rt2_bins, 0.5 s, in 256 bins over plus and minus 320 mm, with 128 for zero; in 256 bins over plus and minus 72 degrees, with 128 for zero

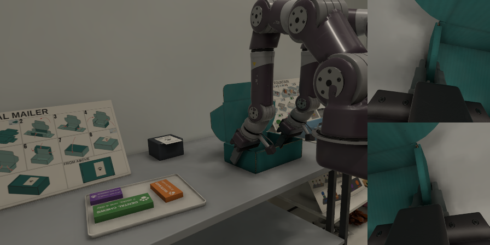R 465 -117 825, 52 0 -85, -1 -100 -1, 14. L 464 124 828, 54 0 -84, 0 -100 0, 14. Base. Camera -199 715 1153, 85 -49 -20, -51 -86 -7

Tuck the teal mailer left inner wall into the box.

0 128 128 128 128 128 128 222 128 128 125 128 128 128 223 128 128 128
